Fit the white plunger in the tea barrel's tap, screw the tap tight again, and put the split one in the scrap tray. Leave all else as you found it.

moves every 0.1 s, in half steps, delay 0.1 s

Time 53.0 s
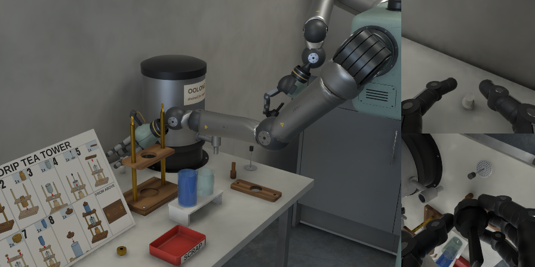C522 R567656680450587502585549483036t500476645i523520646m500529647r477516645e617558743 L440687673420557519523500597026t500523645i523398630m500479647r477398630e559645611

Ri500497500m500484495 L504500498
L504514501
L505528504
L505530504
L506526502
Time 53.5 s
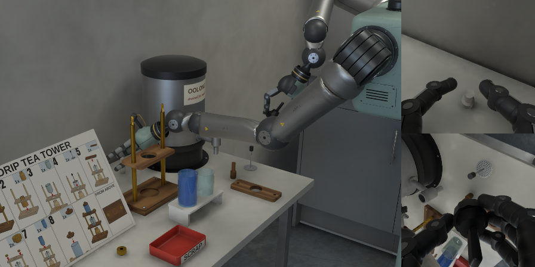C522 R567656680450587502585549483036t500476645i523520647m500529647r477516645e617558743 L440690674420557519523500597026t500523645i523398630m500479647r477398630e559645611

L504520501
L503514500
L503506500
hold
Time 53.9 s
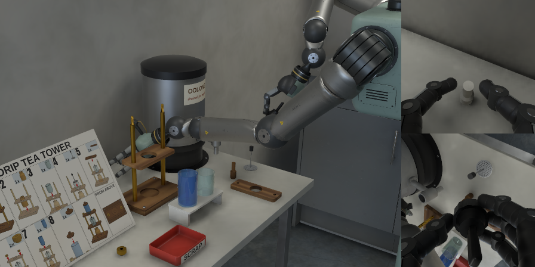C522 R567656681450587502585549483036t500476645i523520647m500529647r477516645e617558743 L441696674420557519523500597026t500523645i523398630m500479647r477398630e559644612

hold
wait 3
L501496496
hold
hold
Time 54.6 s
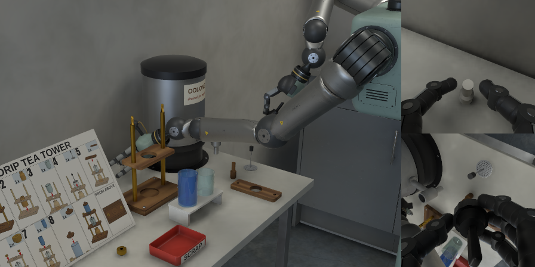C522 R567656680450587502585549483036t500476645i523520647m500529647r477516645e617558743 L441696674420557519523500597026t500523645i523398630m500479647r477398630e559644612

hold
L503500500t500497500m500504500
Lt500495500m500506500
hold
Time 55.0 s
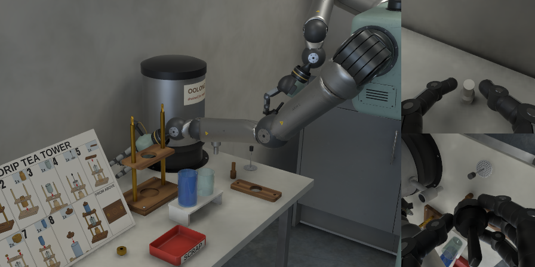C522 R567656680450587502585549483036t500476645i523520647m500529647r477516645e617558743 L441696674420557519523500597022t500521645i523398630m500481647r477398630e559644612

L501496498t500495500m500506500
Lt500495500m500506500
Lt500495500m500506500
Lt500495500m500506500
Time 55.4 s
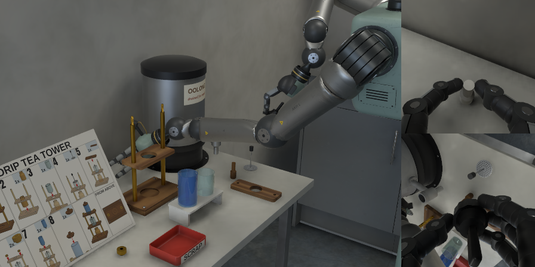C522 R567656680450587502585549483036t500476645i523520647m500529647r477516645e617558743 L441696674420557519523500597011t500516645i523398630m500487647r477398630e559644612

Lt500499499m500504498
Lt500495498i500503502m500510495r500503502
L501494498t500491496i500506505m500516492r500506505e491496496
L502478497t500490496i500506505r500506505
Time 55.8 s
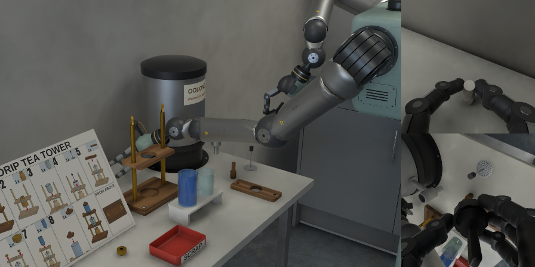C522 R567656681450587502585549483036t500476645i523520647m500529647r477516645e617558743 L441695674420557519523500597008t500515645i523401631m500490646r477401631e558644612

L504456495t500489495i500506505m500515493r500506505
L504428495t500490496i500506505r500506505
L505406494i500507505r500507504
L506398492i500507504r500507504
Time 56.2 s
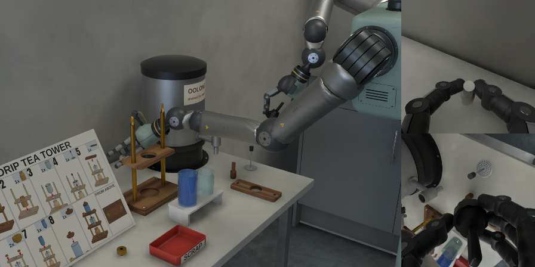C522 R567656680450587502585549483036t500476645i523520647m500529647r477516645e617558743 L441681674420557519523500597007t500514644i523408637m500490646r477408637e560646610

L507396490i500507504r500507504e489496495
L508394489501500506500i500507504r500507504e488496489
L511396488503500510500i500507504r500506504e491498489
L516398484504500515500i500507504r500507503e496504485
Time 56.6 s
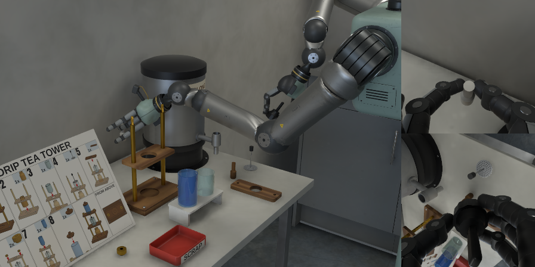C522 R567656680450587502585549483036t500476645i523520647m500529647r477516645e617558743 L443659672418554520523500597007t500514644i523416642m500490646r477416642e559646607

Ri500496498r500501500 L522398484505500521500i500506503r500506503e500510480
L530402482505500524500e499512477
L538406478505500521500e498510476
L552412473503500512500
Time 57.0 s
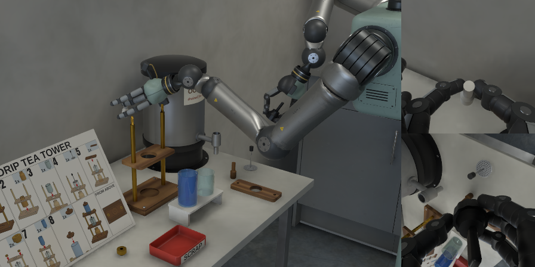C522 R567656680450587502585549483036t500475645i523520646m500529647r477517645e617558743 L448640669412542522524500597007t500514644i523421645m500490646r477422645e559648603

Rt500512497r500499500 L564426470501500506500
Ri500496499m500484496 L578446467500500503500
Rt500513496 L589466468499502502500e494506471
L599490473500504500500e518516486
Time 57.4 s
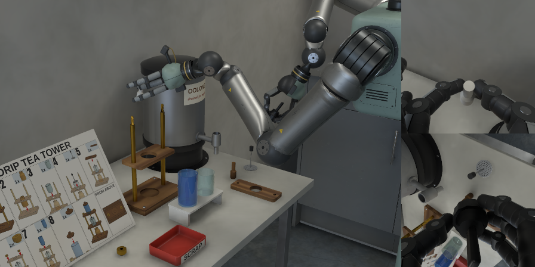C522 R567656680450587502585549483036t500475645i523520646m500529647r477516645e617558743 L465625661410537524525500597007t500514644i523422645m500490646r477422645e558651595

Rt500512496 L601510479500504500500e563532516
L600526488498506499500e605544529
L597538496498510499500e624544520
L594546503500514497500e605538492
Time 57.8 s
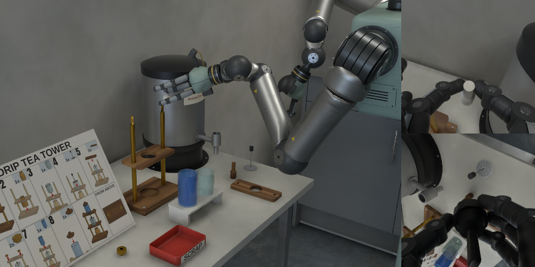C522 R567656681450587502585549483036t500475645i523520646m500529647r477516645e617558743 L487630659412537530532500595007t500514644i523422645m500490646r477422645e578659598

L586546510498518496500e572528465
L577544516496520495500e550520455
L569540520497522493500e536516454
L558534525497524493500
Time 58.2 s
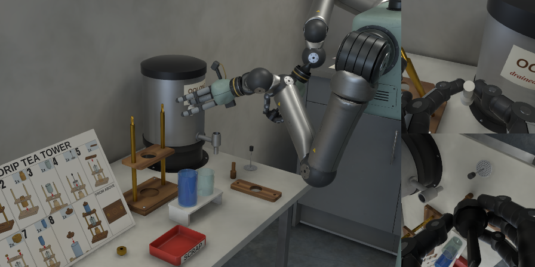C522 R567656680450587502585549483036t500475645i523520646m500529647r477516645e617558743 L504640663419541541545500589007t500514644i523422645m500490646r477422645e591665589

L549528528496524495500
L542524530496524495500
L537522534496524492500
L530522534494524491500
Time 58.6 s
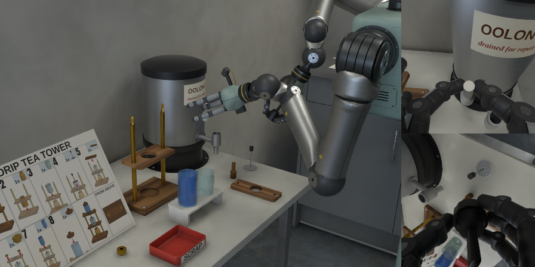C522 R567656680450587502585549483036t500475645i523520646m500529647r477516645e617558743 L514646670429546553560500580007t500514644i523422645m500490646r477422645e593666582

L527520534493524490500
L524522532491522491500
L519526528493518493500
L514528522495514494500
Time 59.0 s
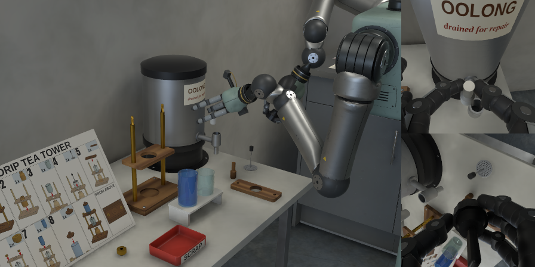C522 R567656680450587502585549483036t500475645i523520646m500529647r477516645e617558743 L518652678442554560572500569007t500514644i523422645m500490646r477422645e598666583

L511528515496512495500
L509524509497508498500
L505520504
hold
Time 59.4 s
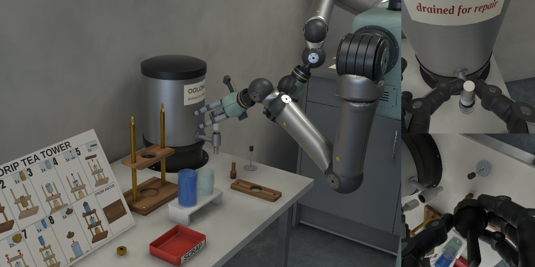C522 R567656681450587502585549483036t500475645i523520646m500529647r477516645e617558743 L520657681447557562576500565007t500514644i523422645m500490646r477422645e606666587

L501500498
Rt500511497i500497499
hold
L501498498
Rm500485496 L503500500
L503504502
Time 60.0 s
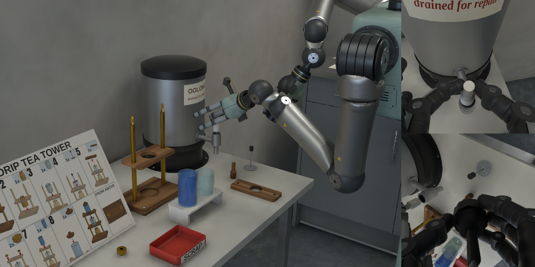C522 R567656681450587502585549483036t500475645i523520646m500529647r477516645e617558743 L520658681447557562576500565007t500514644i523422645m500490646r477422645e607666588

L502510501
L503518500
L504524498e515500496
L501526498e507502490
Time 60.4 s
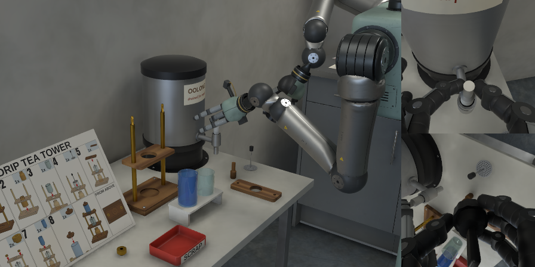C522 R567656681450587502585549483036t500475645i523520646m500529647r477516645e617558743 L520662681447557562576500565007t500514644i523422645m500490646r477422645e610666587

L501526498e502502487
L501524498e502502487
L501522498e504500491
L501520498e505500496
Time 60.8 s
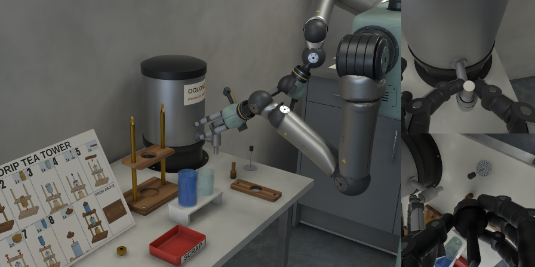C522 R567656680450587502585549483036t500475645i523520646m500529647r477516645e617558743 L520668681447557562576500565007t500514644i523422645m500490646r477422645e611666584

L502516497
L503510500
L501504498
L501500498
